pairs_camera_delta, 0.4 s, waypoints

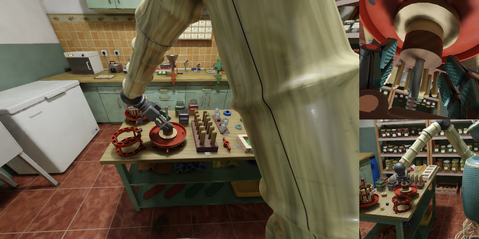R -65 24 643, 63 56 53, -21 -54 82, 72. Base. Head -9 33. Camera 488, 0 -84 -54

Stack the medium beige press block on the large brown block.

position x=+0 y=-12 z=-8 rotation rx=+0.0 ry=+0.0 rz=+0.1 grip=-1 | base forward=+0 left=+0 turn_left=+0.0
